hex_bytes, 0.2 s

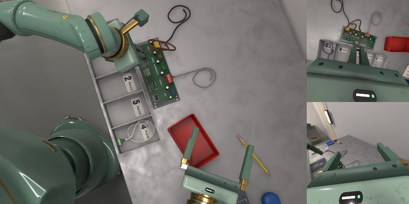R 155 549 -28, 34 14 93, 94 -13 -32, 110. L -34 653 203, 36 92 13, 39 -2 -92, 9. Camera 870, 1 99 11, 100 -1 0

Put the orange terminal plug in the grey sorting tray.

80080080080080080000061E8A474C82A7F77A4FF6
